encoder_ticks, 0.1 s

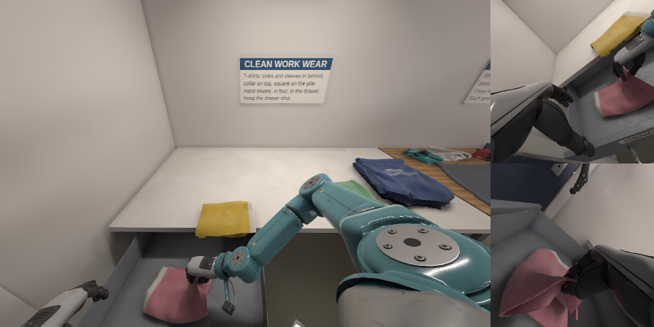R joints 66 52 -108 115 -24 -42 97, 455 -140 759, 31 17 -93, 81 46 36, 3, tips 15 34 125, 22 51 126, 4 52 127. L joints 81 43 -89 127 37 -66 61, 455 74 902, 7 -4 -100, -85 52 -9, 88, tips 15 5 125, 21 -98 125, 4 -98 126. Torso joints 274. Base. Head -45 30. Camera 145 -64 1354, 61 -61 -50, -71 -71 0
2793,2638,817,3354,1777,1575,3150,3,15,34,125,22,51,126,4,52,127,2969,2534,1039,3493,2471,1301,2744,88,15,5,125,21,-98,125,4,-98,126,274,0,0,2048,1537,2390

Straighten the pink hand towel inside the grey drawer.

2789,2641,811,3351,1782,1578,3145,0,20,75,105,18,26,112,5,37,118,2969,2534,1039,3493,2471,1301,2744,88,15,5,125,21,-98,125,4,-99,125,274,0,0,2048,1537,2391
